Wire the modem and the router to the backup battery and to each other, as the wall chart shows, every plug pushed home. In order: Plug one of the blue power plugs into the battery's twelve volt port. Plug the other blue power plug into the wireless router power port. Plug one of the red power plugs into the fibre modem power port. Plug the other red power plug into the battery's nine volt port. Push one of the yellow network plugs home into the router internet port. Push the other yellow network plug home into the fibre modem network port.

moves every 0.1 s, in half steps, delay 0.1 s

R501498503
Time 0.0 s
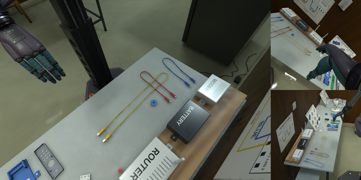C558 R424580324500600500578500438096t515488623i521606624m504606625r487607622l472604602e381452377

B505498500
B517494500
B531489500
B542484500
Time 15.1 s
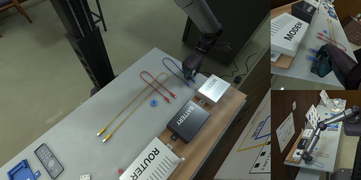C558 R564654362511598484418500442009t518529606i518564608m506543574r490540566l478539560e519540375

R498496499e506504478
Re505504480
Re504506482
Re503506484
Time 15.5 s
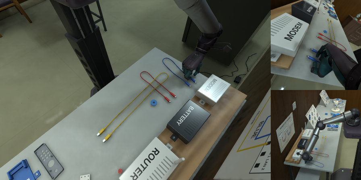C558 R564654362511598484418500442009t518529606i518564608m506543574r490540566l478539560e520540371

Re502506486
Re502508486
Re502508486
Re502510486
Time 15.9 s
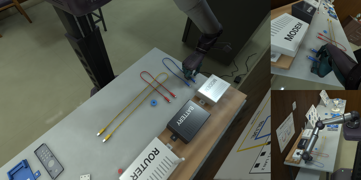C558 R564653362511598484418500442009t518529606i518564608m506543574r490540566l478539560e521541368

Re501510485
Re500510487
Re501510489
Re499512488
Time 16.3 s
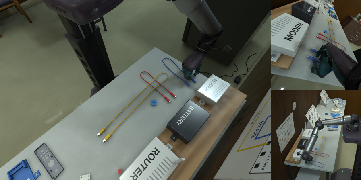C558 R564653362511598484418500442009t518529606i518564608m506543574r490540566l478539560e521542365

R497500501e499512488
Re498512490
Re498514490
Re496514489
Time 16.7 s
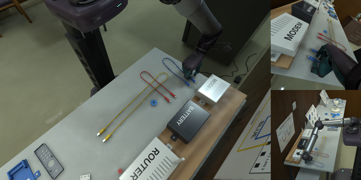C558 R564654362511598484418500442009t518529606i518564608m506543574r490540566l478539560e520544363

R498500499e497514492
Re497510496
hold
Re500506500
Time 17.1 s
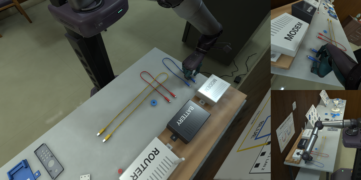C558 R564654362511598484418500442009t518529606i518564608m506543574r490540566l478539560e519545361

hold
hold
hold
hold
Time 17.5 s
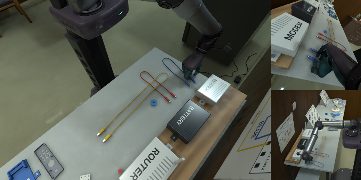C558 R564654362511598484418500442009t518529606i518564608m506543574r490540566l478539560e519546361

R502512492500502500500
R504522486
R507528486500502500500
R506524487
R503514493
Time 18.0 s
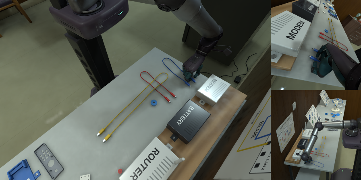C558 R565657360511598484418500443009t518529606i518564608m506543574r490540566l478539560e520549361

R500506496
Rt500500501
hold
Ri500501501
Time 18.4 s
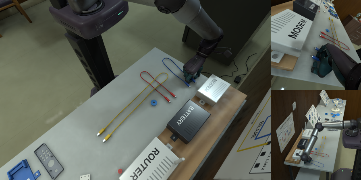C558 R565658359511598484418500443009t517530605i518564607m506543574r490540566l478539560e520550362

R496506498t501499502
hold
Rt501501502i500499501
Rt500504501i500496501
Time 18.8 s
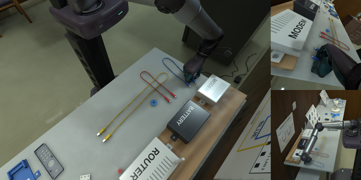C558 R565658359511598484418500443008t517530606i518564607m506543574r490540566l478539560e520550362

hold
Ri500495500
Rt500503500i500495500
hold
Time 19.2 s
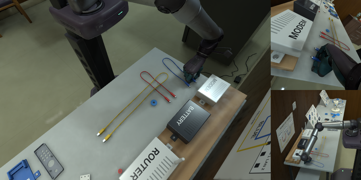C558 R566658359511598484418500443004t517533606i518561608m506543574r490540566l478539560e520550361

Rt500497501i500496501
Rt501506497i501493496m500500499r500500499l501500499
Rt503518490i504483489m500500497r500500497l501501498
Rt504528481i506477481m500500497l501500497
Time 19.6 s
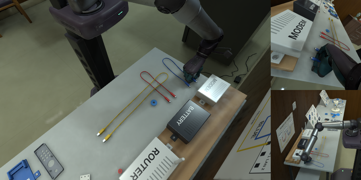C558 R565658359511598484418500443001t517534605i519556607m506543574r490540566l479539559e520550361

Rt504527481i506477481m500500497r500500497l501500497
R495496502t504528481i506475481m500500497r500500497
R493482506t504527481m500500497r500500497l500500498
R488464507i506474480m500500497r500500497l500500498
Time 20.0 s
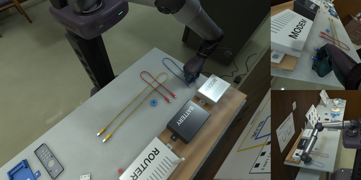C558 R565658359511598484418500443000t518537604i519556606m506543570r490540562l479539556e520550362

R486446511t504524482i506475480m500500497l500500498
R483430512t503520486i505478484m500500497r500501497l500501498
R480420515500498500500t502517489i504481487m500500497l500501498
R467412504502496501500t502513492i503485491m500500497r500501497l500501498
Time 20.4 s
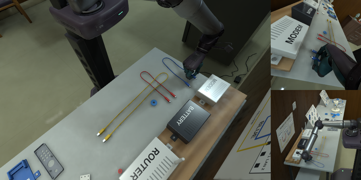C558 R564651361511598484418500443000t518538605i519557607m506544566r490540559l479540553e519543360

R451410488502494501500t502511493i503486492m500500497l500501498
R433426459502494501500t502514492i503485491m500501498r499501499
R418454435500494500500t502517489i504482488r499502499l500501499
R411478418499494502500t503521486i505480485m500501500
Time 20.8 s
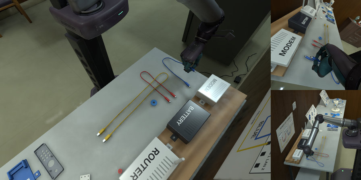C558 R557636359512598485420501441000t518537605i519556607m506544562r490541556l478541551e512529354

R408492410499494502500t503523484i505478483
R408496410501494503500t504526481i506476480r500501500
R409498408502494501500t504527480i506475479
R409500408502494501500t503523484i505477482m500501499
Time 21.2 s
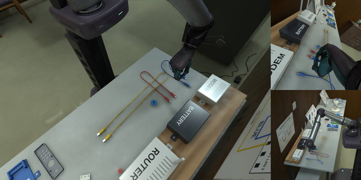C558 R541633345511598486422500438000t518537605i519556607m506545562r490543555l478542550e501520344

R410502406500494500500t502519488i504480486m500501498r500501498l500501499
R411508407500494500500t502515491i504483489e428482455
R417516405500494500500t501512494i502487492
R426528409501494503500m500500501r500500501
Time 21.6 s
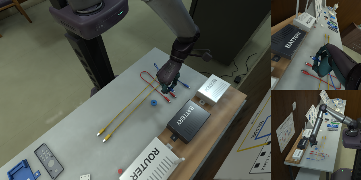C558 R526634328512598487424500435000t518537605i519556607m506546561r490544554l478543549e488515336

R438540415499494502500
R464542423t502514492i502486491l501499501
R488538432500496500500t503515491i502485490m500499501
R509530444t503517489i503483488
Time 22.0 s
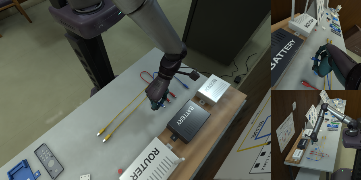C558 R515640313512598487426500432000t517536606i520556607m506546561r490544555l478542550e480517330

R517522459t502515491i503485490
R516514475t502513493i503487492
R513506486
hold
